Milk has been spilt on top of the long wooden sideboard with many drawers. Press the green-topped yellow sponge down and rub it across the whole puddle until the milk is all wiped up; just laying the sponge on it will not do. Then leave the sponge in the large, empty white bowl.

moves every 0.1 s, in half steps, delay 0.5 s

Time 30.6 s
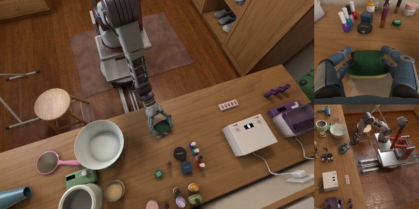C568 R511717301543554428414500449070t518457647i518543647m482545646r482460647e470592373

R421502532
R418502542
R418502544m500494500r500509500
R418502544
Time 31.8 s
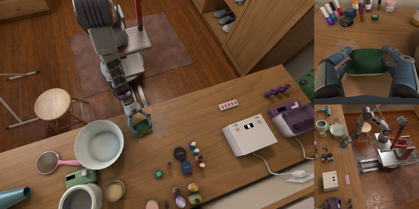C568 R481716304544553427414500449070t518457647i518543647m482543647r482456647e450590368

R500490500r500510499
R498474499
R495448497
R490426493500502500500
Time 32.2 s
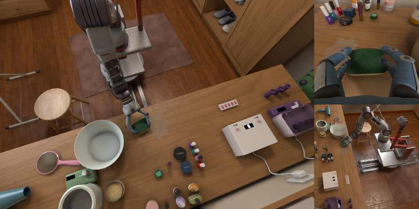C568 R479716305544553428414500448070t518457647i518543647m482543647r482457647e449590368

R479402489502506501500
R464392479504514501500m500493499r500507500
R444398468507530500500r500506500
R431418459512544500500r500505500
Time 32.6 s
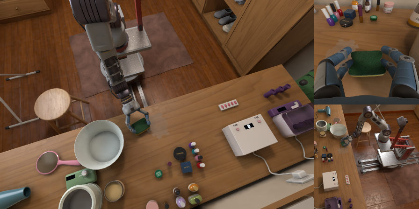C568 R479713305543554428414500449070t518457647i518543647m482543647r482458646e448588370

R426442456513550502500m500494499
R428464457513548502500r500505500
R437482461511542502500r500504500
R447490468511536502500m500495500
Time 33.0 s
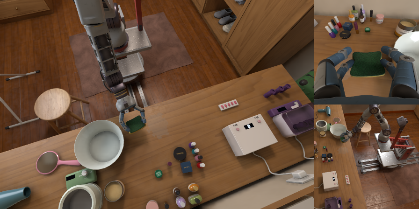C568 R473692301538555425410501456070t518457647i518543647m482543647r482460646e444573385

R454498472509532501500
R459500475506528502500r500504500
R460502476506526502500m500495500r500504499
R459502475506524502500r500504499
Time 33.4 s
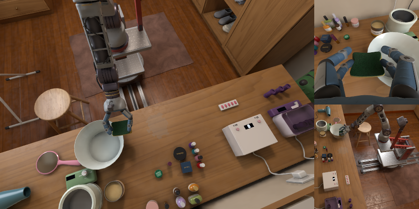C568 R456681292511562423401503489070t518457647i518543647m482542646r482459647e442566397

R455502473506524502500m500495500r500504499
R453502474506524502500
R453502474507522500500
R454502475507520500500
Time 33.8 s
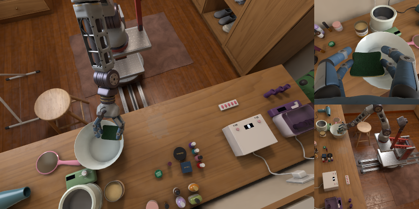C568 R446680286493567426401502511070t518457647i518543647m482543646r482458647e442567395

R464500479504514501500r500505500
R475502486502508501500
R487500494
R497500498500502500500
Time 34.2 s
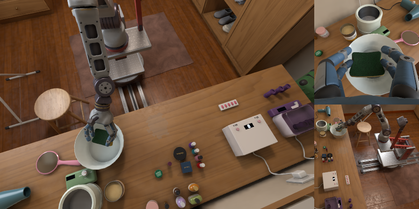C568 R436681281480570431404501528070t518457647i518543647m482543647r482457646e441569391

hold
R500500500
Rr500506500
R500502500
